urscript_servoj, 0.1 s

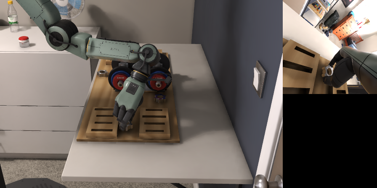R joints 47 32 57 -36 -105 87, 359 -467 44, -14 22 -97, -81 -58 -1, 21, tips 19 26 149, 21 81 150, 8 52 83, -13 48 74. Torso joints 827. Base. Camera -144 -1385 738, 46 75 -48, 85 -52 1
servoj([0.8211, 0.5534, 1.0026, -0.6220, -1.8403, 1.5266])
rq_move(209)
set_thumb([0.019, 0.026, 0.149])
set_index([0.021, 0.081, 0.150])
set_middle([0.008, 0.052, 0.083])
set_ring([-0.013, 0.048, 0.074])
set_torso([0.827])
set_base([0.000, 0.000, 0.0000])

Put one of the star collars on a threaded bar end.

servoj([0.8289, 0.5162, 1.1097, -0.5927, -1.8508, 1.4661])
rq_move(241)
set_thumb([0.021, 0.043, 0.145])
set_index([0.023, 0.064, 0.145])
set_middle([0.008, 0.052, 0.079])
set_ring([-0.013, 0.049, 0.071])
set_base([0.000, 0.000, -0.0003])
